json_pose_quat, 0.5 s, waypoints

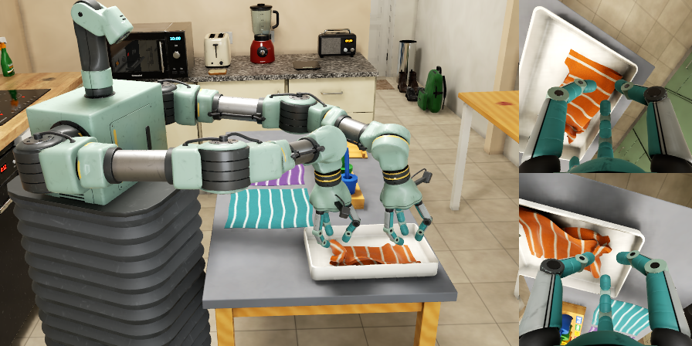R 550 118 93, 9 8 -99, -99 -10 -10, 38, tips 0 -27 147, 24 13 147, -23 13 146. L 711 191 88, 23 6 -97, 97 -14 22, 32, tips 0 24 147, 21 -12 147, -20 -12 147. Base. Camera 799 -933 739, -35 84 -41, 93 37 -3
{"right": {"position": [0.550, 0.118, 0.093], "rotation": [0.060, -0.740, 0.670, -0.006], "gripper": 0.038, "thumb": [0.000, -0.027, 0.147], "index": [0.024, 0.013, 0.147], "middle": [-0.023, 0.013, 0.146]}, "left": {"position": [0.711, 0.191, 0.088], "rotation": [0.052, 0.747, 0.654, 0.105], "gripper": 0.032, "thumb": [0.000, 0.024, 0.147], "index": [0.021, -0.012, 0.147], "middle": [-0.020, -0.012, 0.147]}, "base": [0.000, 0.000, 0.000]}

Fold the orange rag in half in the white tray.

{"right": {"position": [0.552, 0.120, 0.086], "rotation": [0.024, -0.594, 0.804, -0.019], "thumb": [0.000, -0.027, 0.146]}, "left": {"position": [0.723, 0.203, 0.072], "rotation": [0.043, 0.746, 0.655, 0.113], "thumb": [0.000, 0.025, 0.147]}}
